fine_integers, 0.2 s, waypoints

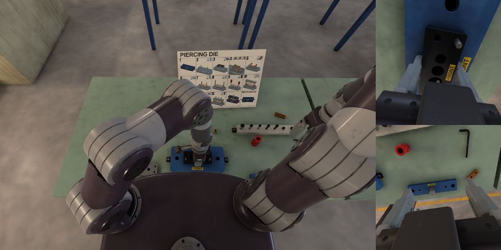R 307 -449 1098, 0 0 -100, 0 -100 0, 94. L 289 -51 900, 0 1 -100, -100 2 0, 56. Base. Head -1 61. Camera 8 -4 1718, 48 0 -88, -1 -100 0
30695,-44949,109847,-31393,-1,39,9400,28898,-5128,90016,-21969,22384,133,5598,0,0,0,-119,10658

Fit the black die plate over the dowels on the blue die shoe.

30642,-44921,109887,-31406,0,25,9400,28899,-5141,90134,-21990,22394,159,4580,2,-3,-6,-134,10658
